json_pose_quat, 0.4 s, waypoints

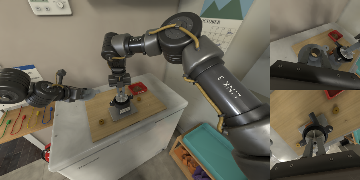R 592 -21 162, 0 0 -100, 0 -100 0, 16. L 614 171 195, 72 -39 -57, -47 -88 0, 32. Base. Camera 135 -16 549, 77 -15 -62, -19 -98 0
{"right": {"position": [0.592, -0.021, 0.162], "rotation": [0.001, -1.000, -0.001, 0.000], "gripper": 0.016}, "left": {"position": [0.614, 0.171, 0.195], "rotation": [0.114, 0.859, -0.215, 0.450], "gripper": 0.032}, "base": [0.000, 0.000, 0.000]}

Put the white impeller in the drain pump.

{"right": {"position": [0.593, -0.021, 0.146], "rotation": [0.001, -1.000, -0.001, -0.001], "gripper": 0.000}, "left": {"gripper": 0.000}}
